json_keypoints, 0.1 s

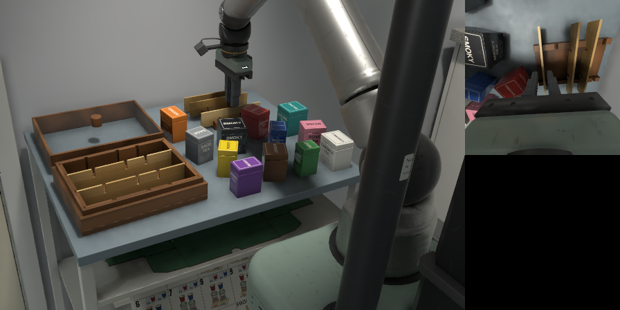R 652 -59 71, 0 -1 -100, 100 0 0, 18. Base. Camera -416 553 620, 75 -44 -50, -48 -88 4
{"arm": {"points": [652.2, -58.4, 190.9, 633.0, -59.1, 70.9, 671.4, -59.2, 70.9]}, "base": [0.0, 0.0, 0.000]}

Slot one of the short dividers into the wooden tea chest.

{"arm": {"points": [652.1, -58.3, 186.6, 632.9, -58.9, 66.6, 671.3, -59.1, 66.6]}, "base": [0.0, -0.1, 0.000]}
